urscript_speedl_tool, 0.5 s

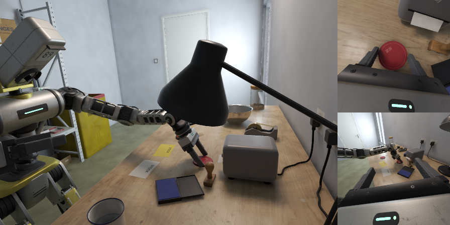R -288 164 443, 70 7 71, 71 -17 -69, 110. L 107 411 753, 51 84 -18, -33 0 -94, 81. Camera 428, -2 26 96, 100 8 0

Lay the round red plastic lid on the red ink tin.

speedl(in_tool([0.000, 0.000, 0.000, 0.00, 0.00, 0.00]), a=5) # right
rq_move(0) # right
speedl(in_tool([-0.013, -0.048, -0.058, 0.06, 0.00, -0.08]), a=5) # left
rq_move(79) # left
